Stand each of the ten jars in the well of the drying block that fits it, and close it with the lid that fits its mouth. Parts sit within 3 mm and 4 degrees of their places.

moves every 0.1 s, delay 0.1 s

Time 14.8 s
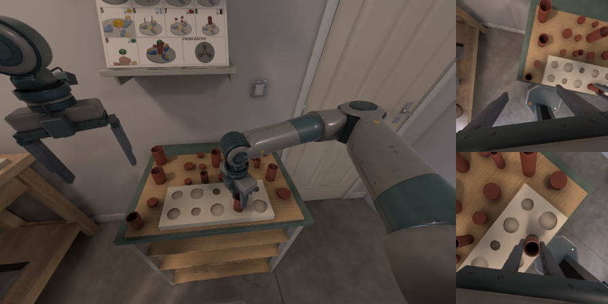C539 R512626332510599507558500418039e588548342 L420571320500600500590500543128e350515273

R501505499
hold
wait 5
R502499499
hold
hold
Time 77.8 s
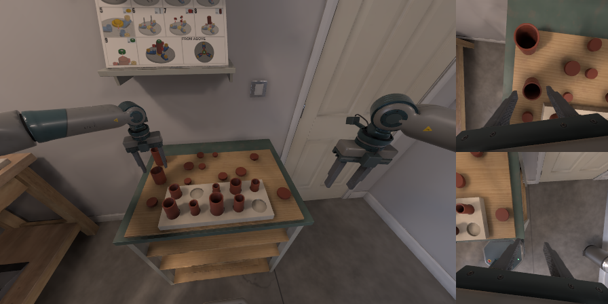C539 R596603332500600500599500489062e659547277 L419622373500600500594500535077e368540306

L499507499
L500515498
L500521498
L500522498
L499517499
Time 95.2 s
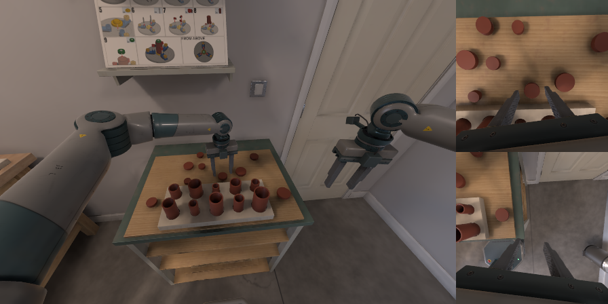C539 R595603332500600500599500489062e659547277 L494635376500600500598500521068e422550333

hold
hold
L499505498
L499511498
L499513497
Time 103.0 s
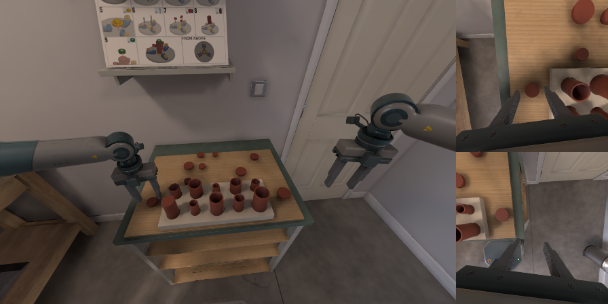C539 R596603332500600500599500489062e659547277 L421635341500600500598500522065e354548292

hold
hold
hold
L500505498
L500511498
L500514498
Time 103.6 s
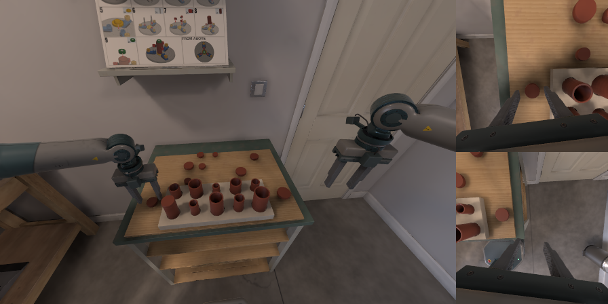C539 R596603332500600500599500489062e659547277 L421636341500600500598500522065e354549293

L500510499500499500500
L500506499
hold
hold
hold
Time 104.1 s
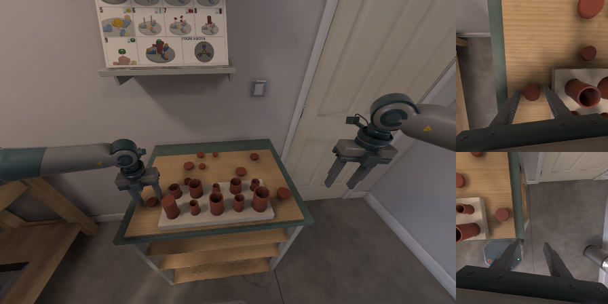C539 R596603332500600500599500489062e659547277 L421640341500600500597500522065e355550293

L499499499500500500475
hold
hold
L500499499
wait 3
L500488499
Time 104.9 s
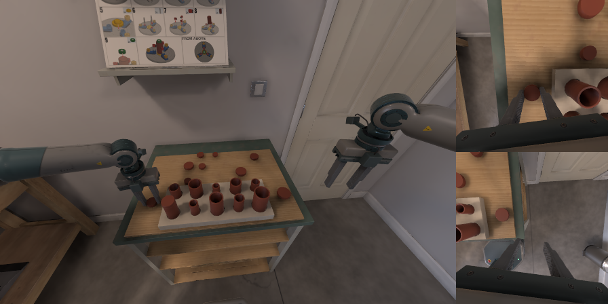C539 R596603332500600500599500489062e659547277 L421640341500600500597500522042e355550293

L500476499
L503459500
L509449501e503474502
L521447504e513471513
L534453508e523472524
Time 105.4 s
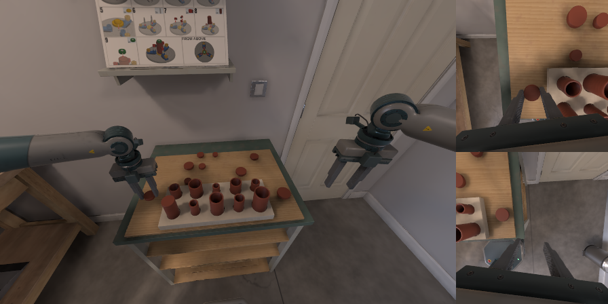C539 R596603332500600500599500489062e659547277 L424624342500600501597500523042e356542293

L546467511
L552480513
L547493511
L536500508
L520503503
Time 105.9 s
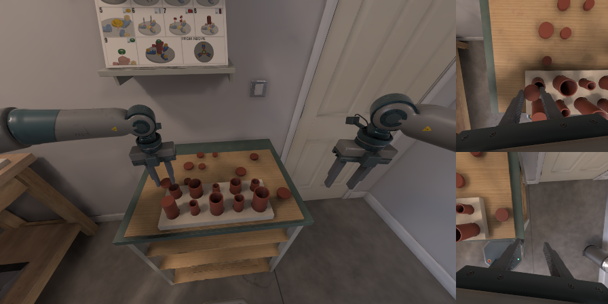C539 R595603332500600500599500489062e659547277 L444615346499600500597501522042e369537307

hold
hold
L499499499
hold
L499500500
L499504499
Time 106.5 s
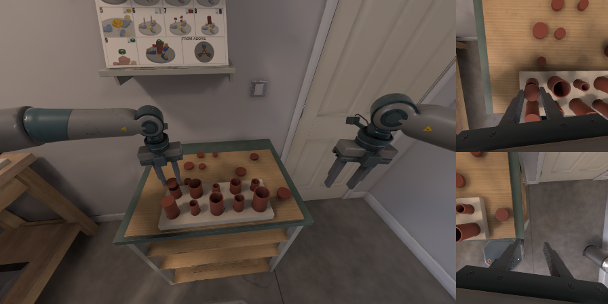C539 R596603332500600500599500489062e659547277 L446616347500600500597500522042e371537309

L499508499
L499511499
L499511500
L499509500
L499508499e500504501
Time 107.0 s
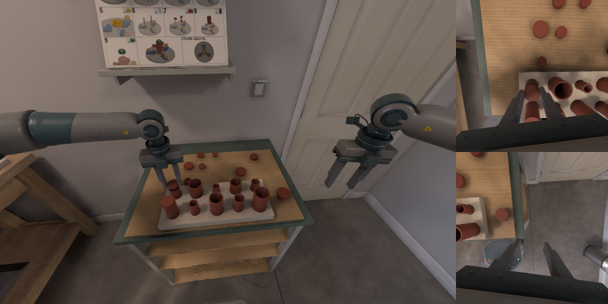C539 R596603332500600500599500489062e659547277 L446620347500600500597500522042e371540309

L499506498e501500501
L499505498e501500501
hold
hold
hold
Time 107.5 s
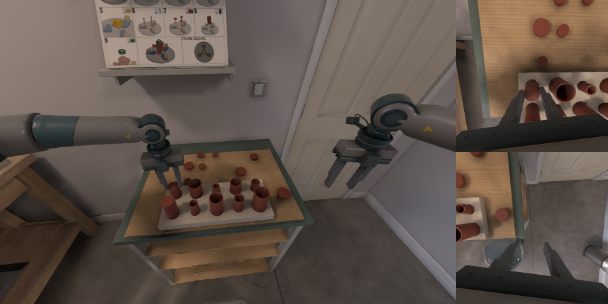C539 R596603332500600500599500489062e659547277 L446622347500600500597500522042e371540309

L499500499500501500517
hold
hold
hold
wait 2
L500488500
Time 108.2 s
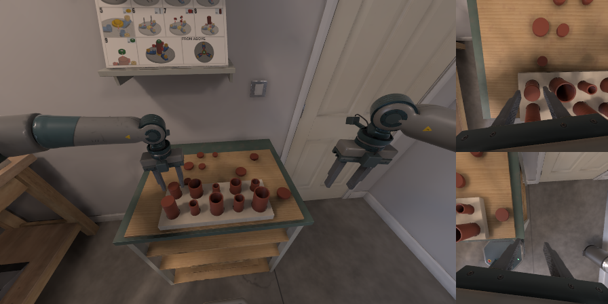C539 R596603332500600500599500489062e659547277 L446622347500600500598500522059e371540310

L501477504
L505473515
L508481526500500500497
L512498539
L514515547
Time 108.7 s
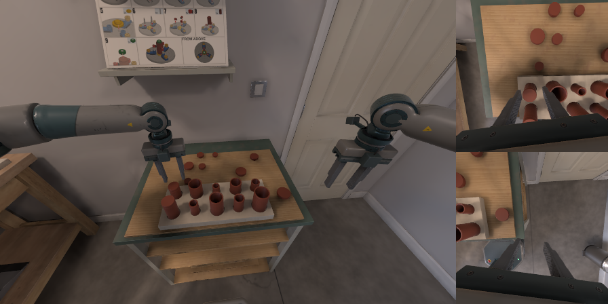C539 R596603332500600500599500489062e659547277 L449615356500600500598500522056e376537313

L513534543
L510546533e524527519
L505547518e515527512
L502539508e509521507
L500524501
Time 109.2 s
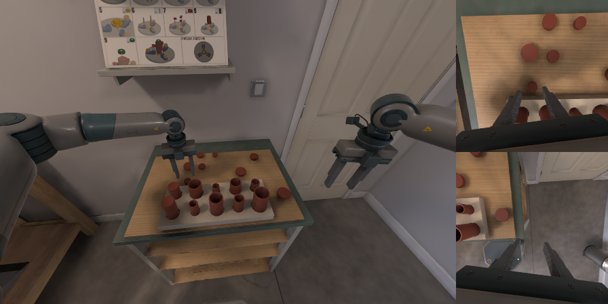C539 R595603332500600500599500489062e659547277 L453632368500600499598501522056e385547320

L500511500
hold
L499500499
hold
L499500499
L499505498
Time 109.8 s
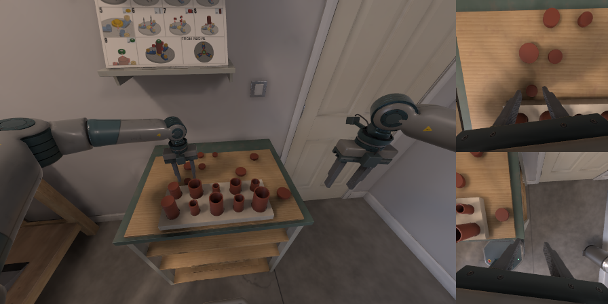C539 R595603332500600500599500488062e659547277 L453635369500600500598500522056e386548320

L499511498
L499513498
L499510499
L499505499
hold
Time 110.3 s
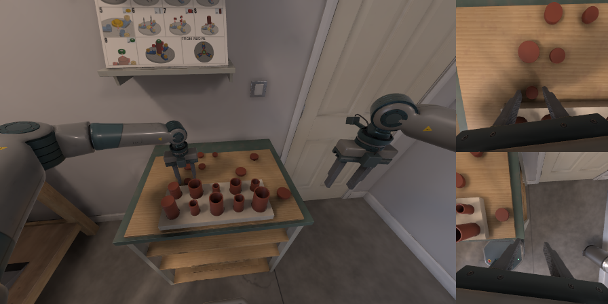C539 R595603332500600500599500489062e659547277 L453640369500600500598500522056e386551320

hold
hold
L499500499500500499475
hold
hold
L500499499
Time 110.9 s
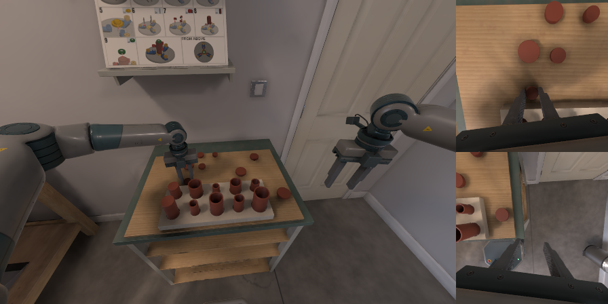C539 R595603332500600500599500489062e659547277 L453640369501600500598499522033e386551320

hold
hold
hold
L499488499
L499476498
L500460496
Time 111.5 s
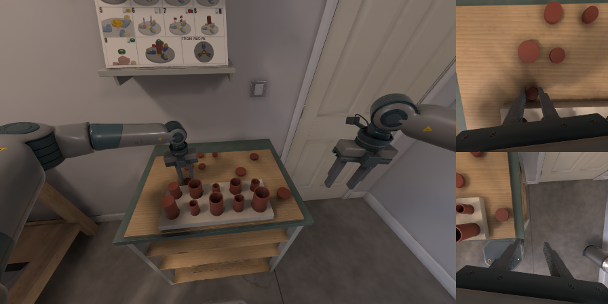C539 R595603332500600500599500489062e659547277 L453637369500600500598500522033e385549320

L502450491
L505444484
L508446475e497467494
L513456464
L517468454
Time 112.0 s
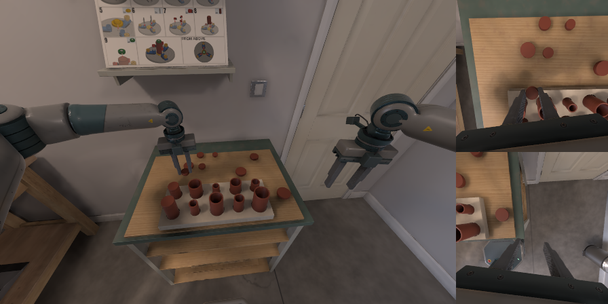C539 R595603332500600500599500489062e659547277 L456615361500600501598499522033e383536317

L521483447
L522494443
L522502442e505495502
L521506444
L518509453
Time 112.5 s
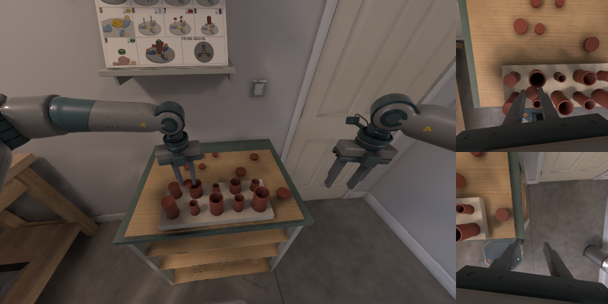C539 R595603332500600500599500489062e659547277 L465612338500600501598500522033e384532317

L513510464
L507508480
L503504491
hold
hold
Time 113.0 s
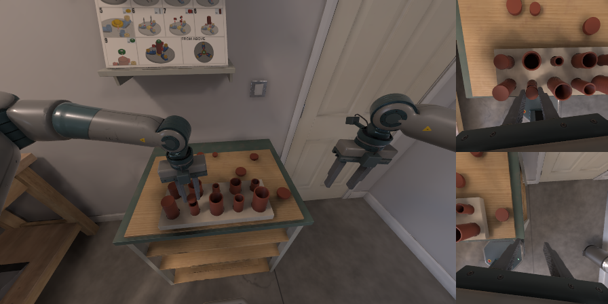C539 R595603332500600500599500489062e659547277 L469615329500600500598500522033e386533318

hold
L499503498
L499508498
L499511498
L499511499
L499509499
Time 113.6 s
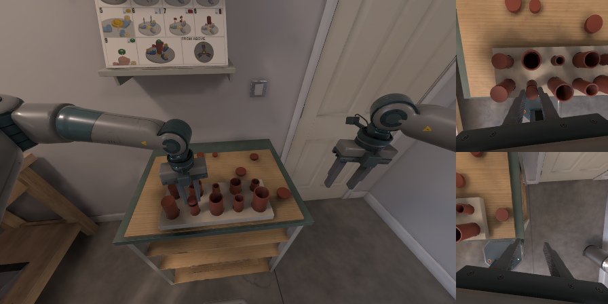C539 R595603332500600500599500489062e659547277 L469618328500600500598500522033e386535319

L499508499
L499505499
L499504499
hold
hold
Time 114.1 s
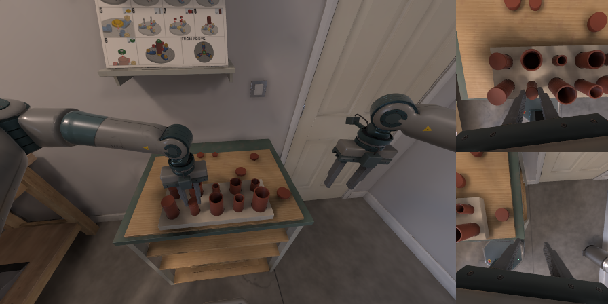C539 R595603332500600500599500489062e659547277 L469621328500600500598500522033e386537319

hold
hold
L499500499500499500517
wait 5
L499487501
L497476505501499500524e499483496
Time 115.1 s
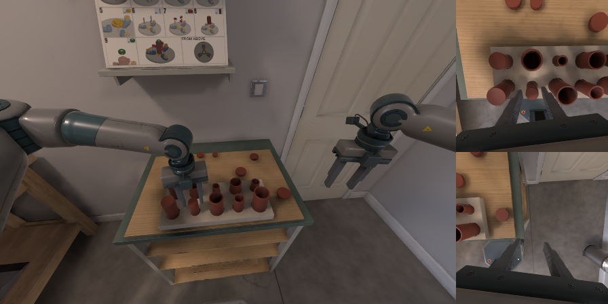C539 R595603332500600500599500489062e659547277 L469621328500600500597500522050e386537319

L493468520501497500500e497479494
L488471535500494500500e496484494
L483482550500491500500e497495497
L480497558500490500500e500505501
L479509561500490500500e504512505
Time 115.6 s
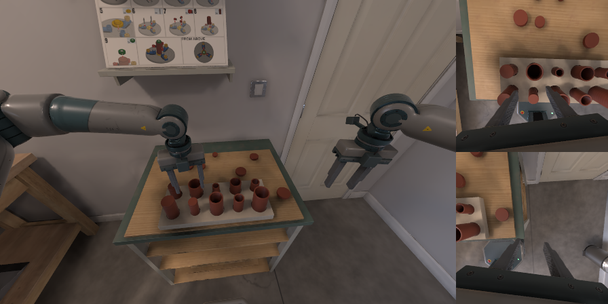C539 R595603332500600500599500489062e659547278 L465610342500600500595500530074e384532317

L480517561500490500500
L481521560501489500500
L481524559502489500500
L481527558502490500500
L481528558501490500500
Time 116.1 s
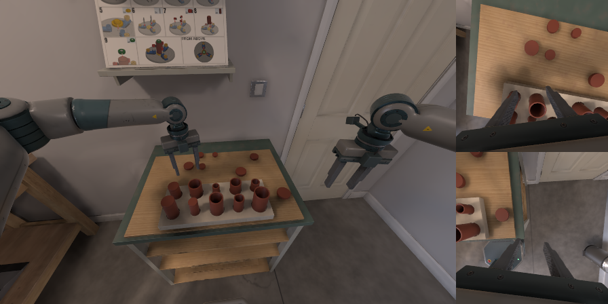C539 R595603332500600500599500489062e659547277 L457618369501600499589500545074e388540321

L481530557501490501500
L483532554501491501500
L486531543502493501500
L490528530502495500500e520519510
L494518515
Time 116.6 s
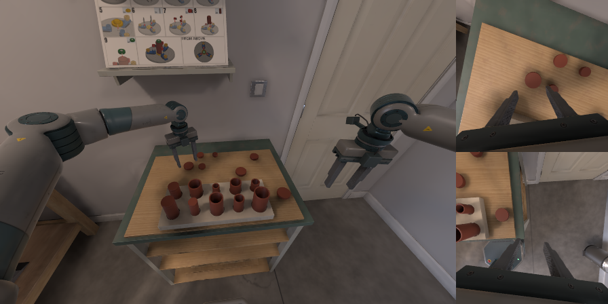C539 R595603332500600500599500489062e659547277 L450631391500600499583500556074e398550326

L497509506
hold
hold
hold
L500505498
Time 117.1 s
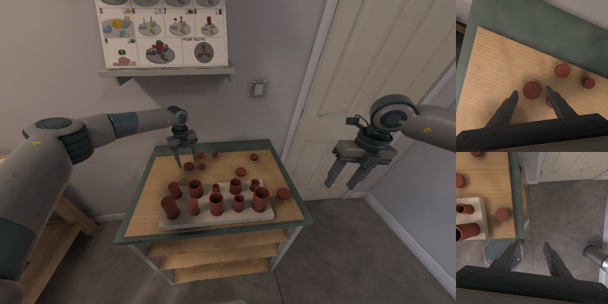C539 R595603332500600500599500488062e659547277 L449636395500600500582500557074e399551327

L500511498
L500514497
L499510498
L499505499
hold
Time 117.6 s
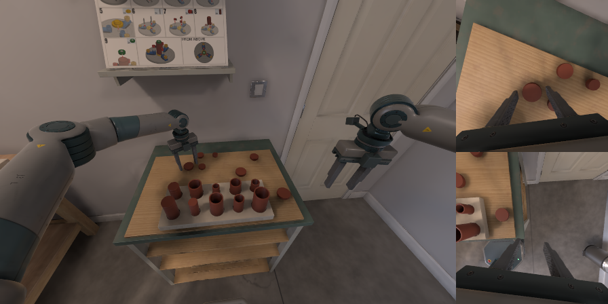C539 R595603332500600500599500489062e659547277 L449640394500600500582500557074e399554327

hold
hold
L500499498500500500475
hold
hold
L499499499
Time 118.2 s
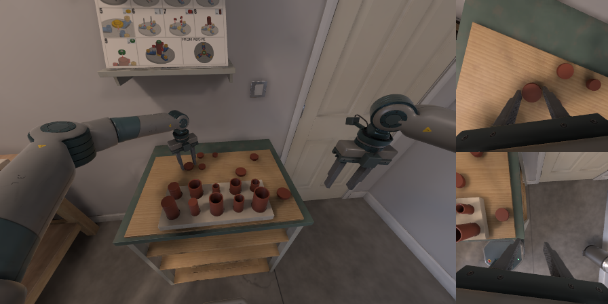C539 R595603332500600500599500489062e659547277 L450640394500600500582500557051e399554327

hold
hold
L500488498
L501476495
L506461488
L512454478
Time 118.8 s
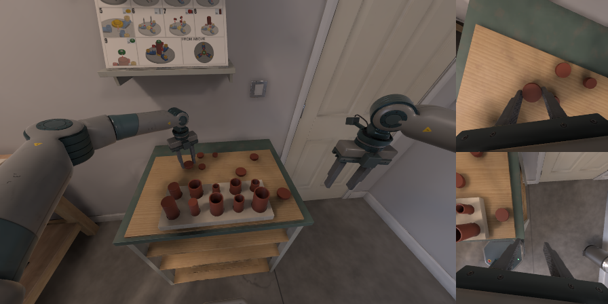C539 R595604332500600500599500489062e659547277 L450634393500600500582500557051e398550326

L520454467
L525459459
L529467453e497475496
L531473450
L532479448
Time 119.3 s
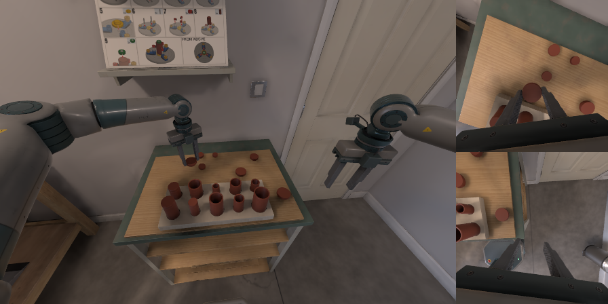C539 R595603332500600500599500489062e659547277 L461617376500600501582499557051e394538324

L533482447
L533485446
L534487446
L534488445e515487504
L534488445e519485505
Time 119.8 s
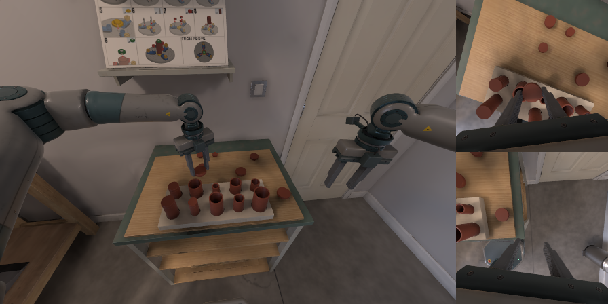C539 R595603332500600500599500489062e659547277 L476610353500600501582500557051e396531324

L534489445e522486506
L533491447e523487506
L527495455e522492506
L521499465
L511500479
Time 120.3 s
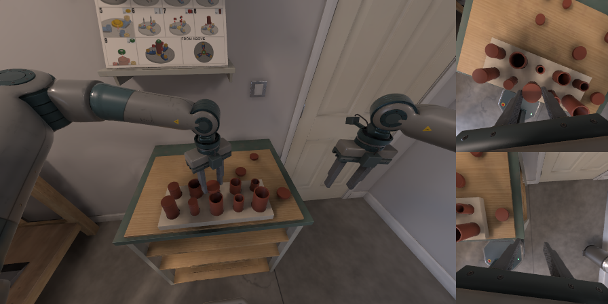C539 R595603332500600500599500489062e659547277 L489607332500600501582500557051e405525326

L505500490
hold
hold
hold
L499504499
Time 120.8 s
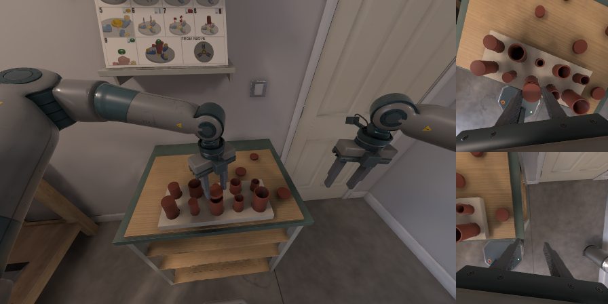C539 R595603332500600500599500489062e659547277 L490607330500600500582500557051e406525326

L498509498
L498513498
L498513499
L499511499
L500509499
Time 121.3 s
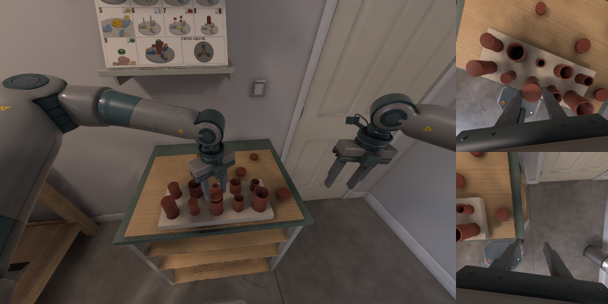C539 R595603332500600500599500489062e659547277 L490612330500600500582500557051e406529327

L500507499
L499505499
hold
hold
L499500498
hold
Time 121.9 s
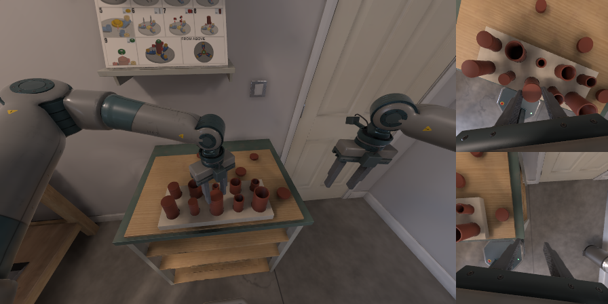C539 R595603332500600500599500489062e659547277 L490614330500600500582500557051e406530327

hold
L499500499500500500517
hold
hold
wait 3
L499488500
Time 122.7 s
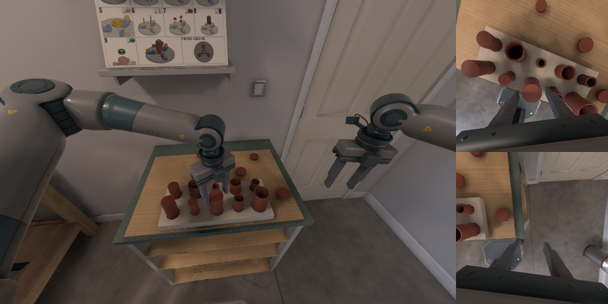C539 R595603332500600500599500489062e659547277 L490615330500600500582500557068e406530327

L497477505500500500491
L491471520500502500500
L485476535500504500500
L480492549500506500500e490503497
L478507555500507500500
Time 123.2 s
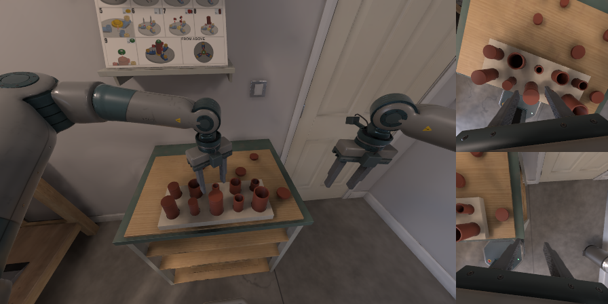C539 R595603332500600500599500489062e659547278 L486606341500600500584500554059e403527326

L477519558501507500500
L477524558501507500500
L477527557501507500500
L477528557501507500500
L478529556501506501500
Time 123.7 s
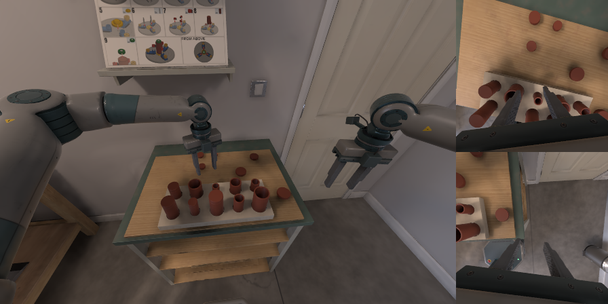C539 R595603332500600500599500489062e659547277 L477616366500600499589500545059e402538327

L478530556501506501500e515523508
L478532555502506500500
L480534552502506500500
L483533541502505500500
L488529528502504500500
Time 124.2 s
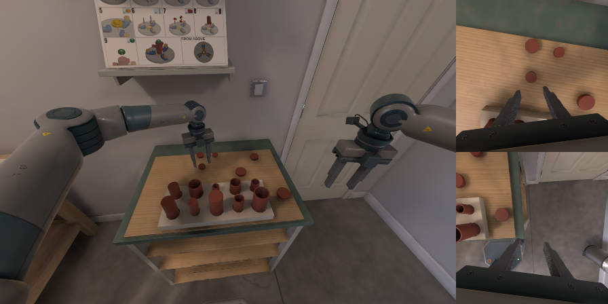C539 R595603332500600500599500489062e659547277 L468630389500600499593500537059e409549330

L494518515
L498508505
hold
hold
L499499499
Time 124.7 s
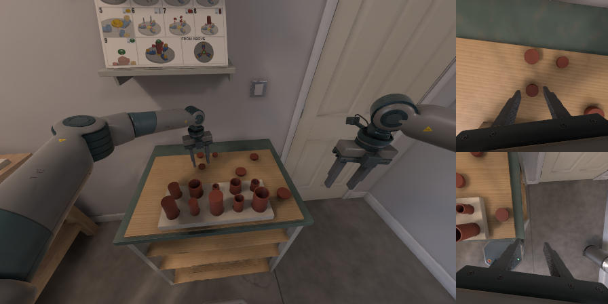C539 R595603332500600500599500489062e659547277 L467635393500600500594500535059e410552331

L499501499
L499506499
L500511498
L500512498
L500510498
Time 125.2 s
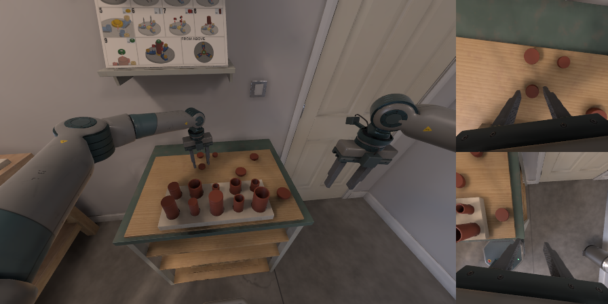C539 R595603332500600500599500489062e659547277 L467638393500600500594500535059e411554331

L499506498
hold
hold
hold
L499499499500500500475
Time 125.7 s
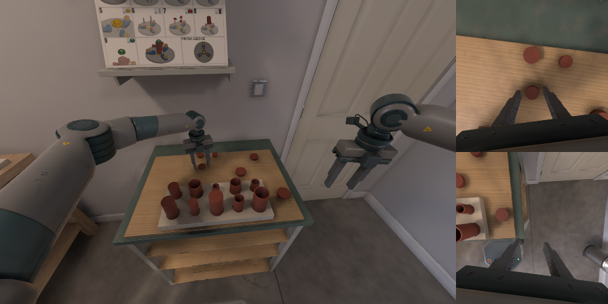C539 R595603332500600500599500489062e659547277 L467640393500600500594500535059e410555331

hold
hold
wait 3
L506490495
L515481490
L530472482
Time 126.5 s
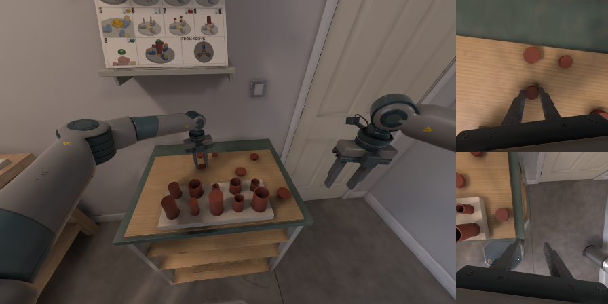C539 R595603332500600500599500489062e659547277 L468639392500600500594500535036e411553331

L541469474
L549469469
L552470467
L553471467499500500500e530481505
L553472467e535479505
